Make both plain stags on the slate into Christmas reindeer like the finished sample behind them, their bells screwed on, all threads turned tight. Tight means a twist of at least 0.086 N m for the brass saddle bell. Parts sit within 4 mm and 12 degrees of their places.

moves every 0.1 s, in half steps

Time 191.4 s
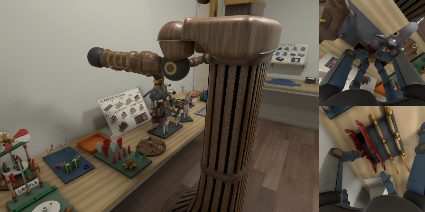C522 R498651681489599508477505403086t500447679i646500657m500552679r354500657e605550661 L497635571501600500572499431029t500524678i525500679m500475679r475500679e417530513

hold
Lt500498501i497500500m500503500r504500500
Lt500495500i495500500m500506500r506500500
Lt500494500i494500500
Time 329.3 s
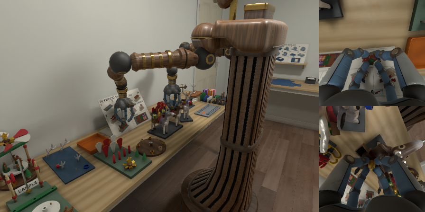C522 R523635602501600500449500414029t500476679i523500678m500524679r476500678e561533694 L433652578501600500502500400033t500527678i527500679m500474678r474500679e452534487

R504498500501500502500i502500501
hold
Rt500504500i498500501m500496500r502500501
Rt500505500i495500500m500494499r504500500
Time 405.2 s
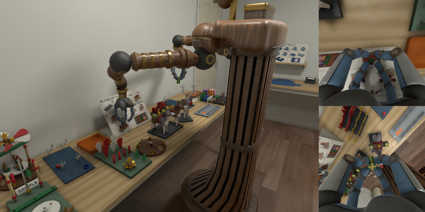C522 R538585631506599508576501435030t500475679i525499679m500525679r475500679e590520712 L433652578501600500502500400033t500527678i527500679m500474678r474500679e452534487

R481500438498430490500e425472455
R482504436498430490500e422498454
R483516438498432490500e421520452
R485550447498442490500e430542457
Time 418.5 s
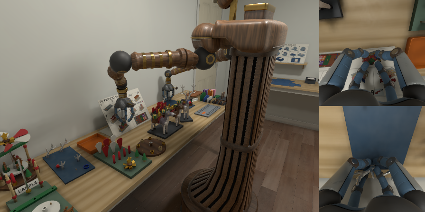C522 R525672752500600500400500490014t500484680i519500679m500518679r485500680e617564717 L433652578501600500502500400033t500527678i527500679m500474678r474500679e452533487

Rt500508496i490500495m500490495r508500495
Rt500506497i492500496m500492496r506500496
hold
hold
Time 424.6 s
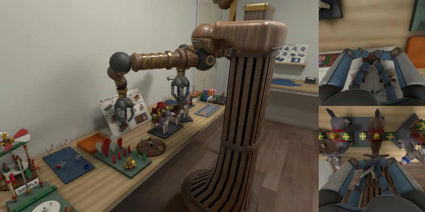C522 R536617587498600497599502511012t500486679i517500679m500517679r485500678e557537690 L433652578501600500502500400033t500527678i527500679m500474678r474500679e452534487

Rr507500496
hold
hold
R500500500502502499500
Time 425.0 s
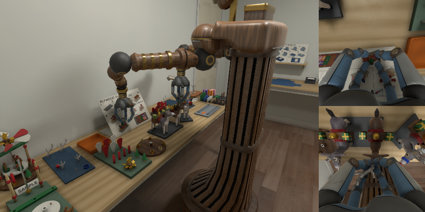C522 R536617587498600498599502511012t500486679i517500679m500517679r485500678e557537690 L433652578501600500502500400033t500527678i527500679m500474678r474500679e452534487

R497502499505502496500
R499502498505502496500
R501504497
R503506501
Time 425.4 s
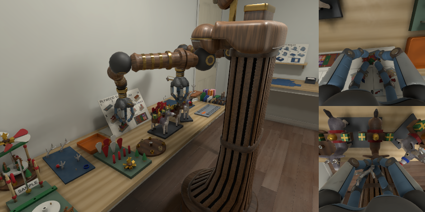C522 R536618587500600500600500509012t500486679i517500679m500517679r485500678e555537688 L433652578501600500502500400033t500527678i527500679m500474678r474500679e452534487

R503508503500500500500
R504510500
R504510498
R502510499
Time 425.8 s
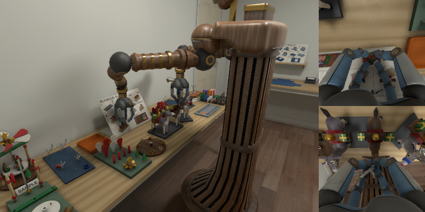C522 R536620587500600500600500509012t500486679i517500679m500517679r485500678e555538688 L433652578501600500502500400033t500527678i527500679m500474678r474500679e452534487

R503510501
R503508501r507501497
hold
hold
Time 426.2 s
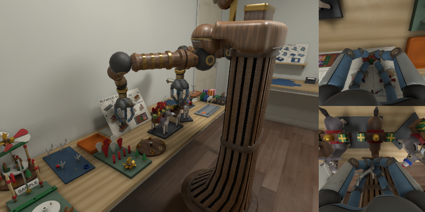C522 R536622587500600500600500509012t500486679i517500679m500517679r485500679e555540688 L433652578501600500502500400033t500527678i527500679m500474678r474500679e452534487

hold
R504500500
R504502500
R503502501
R503502501
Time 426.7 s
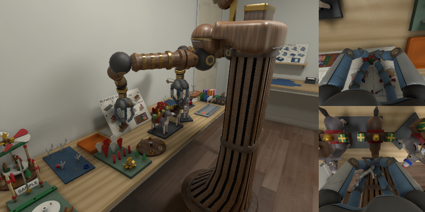C522 R536622587500600500600500509012t500486679i517500679m500517679r485500679e555540688 L433652578501600500502500400033t500527678i527500679m500474678r474500679e452534487

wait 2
Rt500505498i492500496m502492496r506501497
Rt500502499i497500499m501497499r502500499
Rt500499500i501500500m500501500r499500500
Rt500499500i501500500m500501500
Rt500498500i502500500m500502500r498500500
Rt500498500i502500500m500502500r497500500
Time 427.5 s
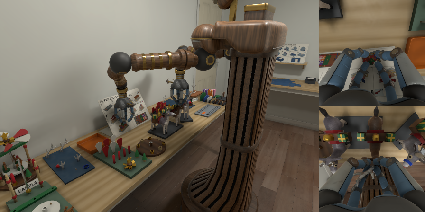C522 R536623587500600500600500509015t500484680i519500679m500519679r483500679e555540688 L433652578501600500502500400033t500527678i527500679m500474678r474500679e452534487

Rt500493500i506500500m500506500r494500500
Rt500492500i507500500m500507500r492500500
Rt500493499i505500500m500505500r494500500
hold
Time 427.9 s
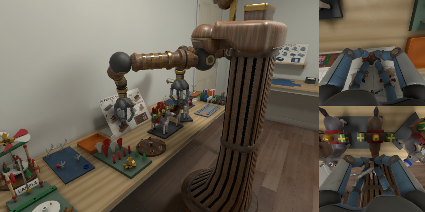C522 R536623587500600500600500509030t500475679i525500679m500525679r476500679e555540688 L433652578501600500502500400033t500527678i527500679m500474678r474500679e452534487

hold
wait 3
R504494500
R504474500
R503450501
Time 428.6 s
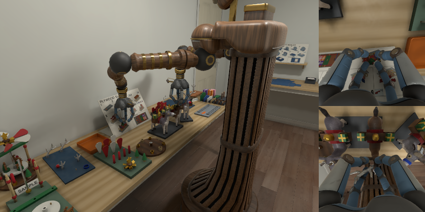C522 R536622587500600500600500509031t500475679i525500679m500525679r475500679e555539688 L433652578501600500502500400033t500527678i527500679m500474678r474500679e452534487

R501424502500502500500e503452503 Le498502505
R501406508500504500500e509440505
R500404529500518500500e529442524
R495416553499532498500e549450541
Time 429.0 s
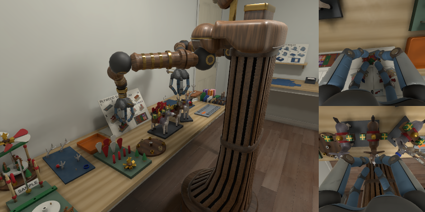C522 R535602590500600500600500503031t500475679i525500679m500525679r475500679e558527691 L433652578501600500502500400033t500527678i527500679m500474678r474500679e452534487

R490442581499548498500e568470555
R488470600502560499500e581486564
R487488609502564499500e586492560
R486496610500564500500e592496558
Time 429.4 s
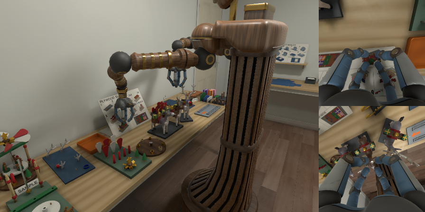C522 R532593610501600500592499462031t500475679i525500679m500525679r475500679e576522704 L433652578501600500502500400033t500527678i527500679m500474678r474500679e452534487

R485498608500566500500e588494548
R487498607502566499500
R487498607503564501500
R487500607503564501500
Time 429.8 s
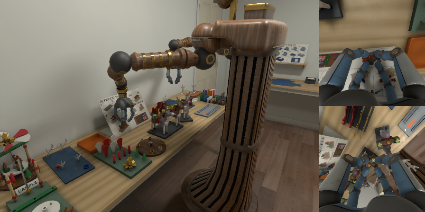C522 R528593634501600499563499422031t500475679i525500679m500525679r475500679e595521714 L433652578501600500502500400033t500527678i527500679m500474678r474500679e452534487

R485500608503566501500e562496520
R485500608503566501500e558494518
R487498607503564501500e555492515
R487498607500564500500e546494510
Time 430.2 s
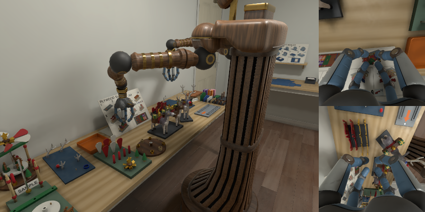C522 R524593658500600500517500401031t500475679i525500679m500525679r475500679e609520719 L433652578501600500502500400033t500527678i527500679m500474678r474500679e452534487

R487498607500564500500
R487498607503564501500
R487500607503564501500
R486500605503566501500e517500503
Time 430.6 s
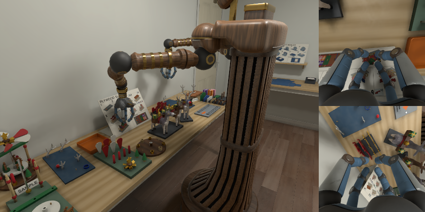C522 R521593682501600499467499406031t500475679i525500679m500525679r475500679e618520721 L433652578501600500502500400033t500527678i527500679m500474678r474500679e453534487

R485498608503566501500e512494501
R484498606503564501500e504496500
R486498605503564501500e497498499
R487498607503564501500e493500499
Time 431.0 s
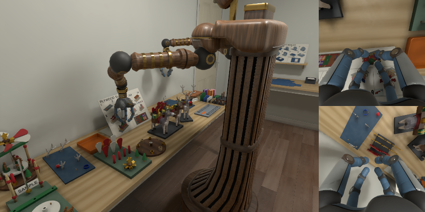C522 R517593706501600499425500434031t500475679i525500679m500525679r475500679e620519721 L433652578501600500502500400033t500527678i527500679m500474678r474500679e453534487

R487502607503564501500e488504499
R485510603503564501500e479512498
R486534592503556501500e473524499
R488560576503546501500e473536499
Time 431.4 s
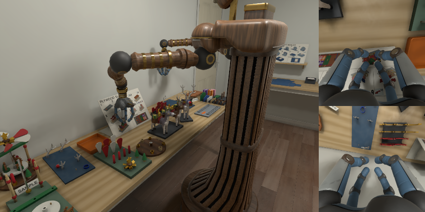C522 R513597729501600499403501475031t500475679i525500679m500525679r475500679e617521721 L433652578501600500502500400033t500527678i527500679m500474678r474500679e452534487

R493584547503530501500e476550500
R498600521503514501500e485558500
R502608504e485562500
R501610497e486564498 Le497504508
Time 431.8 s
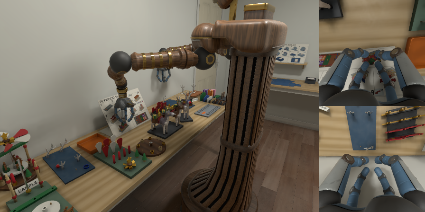C522 R512618737501600500400501490031t500475679i525500679m500525679r475500679e615533721 L433652578501600500502500400033t500527678i527500679m500474678r474500679e453534487

R500608496e487564495
R501606497e481562493
R501602497501500502500e481558491
R504598498e484560489
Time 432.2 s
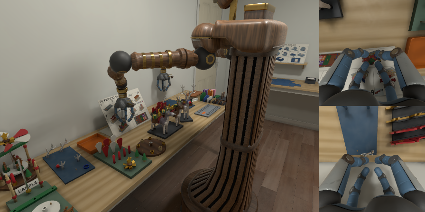C522 R512642736501600500400501490031t500475679i525500679m500525679r475500679e612546720 L433652578501600500502500400033t500527678i527500679m500474678r474500679e452533487

R503576497e484550489
R501554497e487536491
R502528499
hold
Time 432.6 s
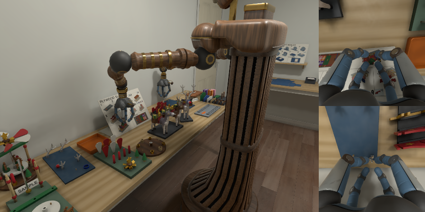C522 R512655736500600500401500490031t500475679i525500679m500525679r475500679e611553718 L433652578501600500502500400033t500527678i527500679m500474678r474500679e452534487

hold
hold
hold
R501522497t500499500i502500500m500501500r498500500
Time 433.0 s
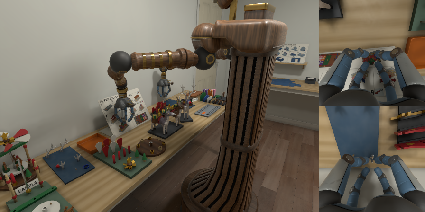C522 R512655736500600500401500490031t500475679i525500679m500525679r475500679e611553718 L433652578501600500502500400033t500527678i527500679m500474678r474500679e452533487

R500548496500498500500
R500562496i501500500
R500560500e478534486
R502550499e484524488
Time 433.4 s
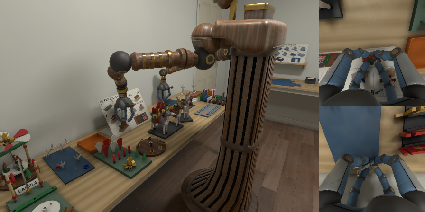C522 R512668736500600500401500489033t500474679i527500679m500526679r473500679e608561716 L433652578501600500502500400033t500527678i527500679m500474678r474500679e452533487

R504534498
R504518498
hold
hold
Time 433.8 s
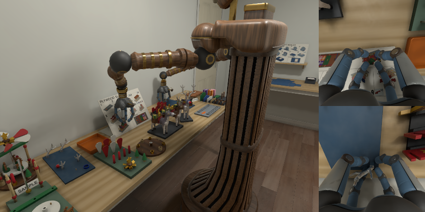C522 R512673736500600500401500489033t500474679i527500679m500526679r473500679e607563715 L433652578501600500502500400033t500527678i527500679m500474678r474500679e452533487

hold
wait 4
Rt500504500i495500500m500494500r505500500
hold
Rt500504501i495500500m500494500r505500500
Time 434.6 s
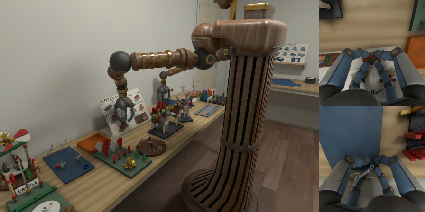C522 R512672736500600500401500489025t500477679i523500679m500522679r477500679e607563715 L433652578501600500502500400033t500527678i527500679m500474678r474500679e452533487

Rt500504501i494500500m500494500r505500500
Rt500505500i494500500m500494500r505500500
Rt500506500i494500500m500494500r506500500
Rt500506499i494500499m500493499r506500499
